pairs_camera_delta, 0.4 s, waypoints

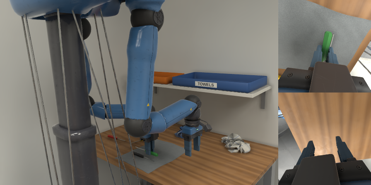R 243 264 1120, 5 98 21, 70 -18 69, 59. L 57 314 1306, 5 98 21, -70 18 -69, 18. Camera 623, -5 -98 -20

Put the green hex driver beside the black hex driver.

R: position x=+0 y=-1 z=+0 rotation rx=-0.1 ry=-0.4 rz=-0.1 | L: position x=+3 y=+19 z=-2 rotation rx=-0.1 ry=+0.0 rz=+0.0 grip=-18
